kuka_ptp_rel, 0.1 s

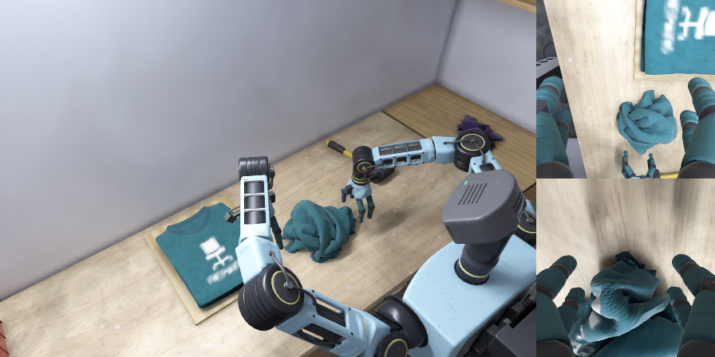R joints 99 34 -108 88 -82 78 61, 517 -150 961, -1 0 -100, -99 15 1, 89, tips 19 -54 133, 19 52 133, -19 52 133, -19 -52 133. L joints -30 137 44 91 -51 92 31, 469 269 1191, -1 0 -100, 100 -1 -1, 112, tips 19 66 131, 19 -66 131, -19 -66 131, -19 66 131. Torso joints 725. Base. Camera -115 589 2049, 61 -37 -71, -56 -83 -5

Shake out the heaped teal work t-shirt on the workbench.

R: PTP_REL {A1 -1.13, A2 -0.44, A3 -0.41, A4 -0.51, A5 -0.73, A6 -1.08, A7 0.09}
R: GRIP(88.6)
R: SET_thumb({thumb_x 0.0, thumb_y 3.9, thumb_z 1.6})
R: SET_index({index_x 0.0, index_y -7.3, index_z 2.3})
R: SET_middle({middle_x 0.0, middle_y -7.3, middle_z 2.3})
R: SET_ring({ring_x 0.0, ring_y 7.3, ring_z 2.3})
